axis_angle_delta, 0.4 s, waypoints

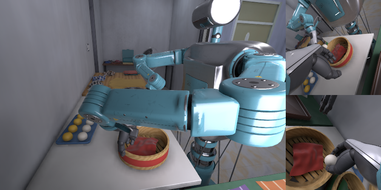R 409 7 898, 0 0 -100, 93 37 0, 36, tips 14 21 124, 21 71 125, 4 72 125. L 486 230 948, 0 0 -100, 50 87 0, 40, tips 15 -20 124, 21 -75 125, 4 -75 125. Base. Camera 510 601 1274, -18 -92 -36, -98 18 3

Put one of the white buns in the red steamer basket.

right position: -4.6 4.6 -2.6; rotation: -0.03 0.04 -1.00 0.8; gripper: 2.1; thumb: 0.1 0.6 0.0; index: 0.0 -0.4 -0.1; middle: 0.0 -0.2 0.0
left position: 0.0 0.0 0.0; gripper: 4.0; thumb: 0.0 0.0 0.0; index: 0.0 0.0 0.0; middle: 0.0 0.0 0.0
base: 0.0 0.0 0.0
